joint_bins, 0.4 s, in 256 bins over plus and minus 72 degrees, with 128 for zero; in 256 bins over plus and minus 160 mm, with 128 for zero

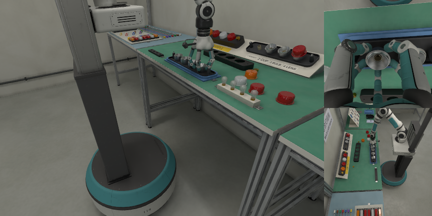R joints 19 41 125 0 14 -55, 435 -130 843, 0 0 -100, 81 58 0, 54, tips 0 -35 147, 33 -10 147, 21 28 147, -21 28 147, -33 -11 147. Torso joints 771. Base. Camera -92 -882 1167, 31 79 -53, 92 -40 -6

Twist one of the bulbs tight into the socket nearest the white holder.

128 121 130 128 132 128 107 128 123 128 133 126 128 131 132 128 124 132 128 122 126 128 128 128 128 128
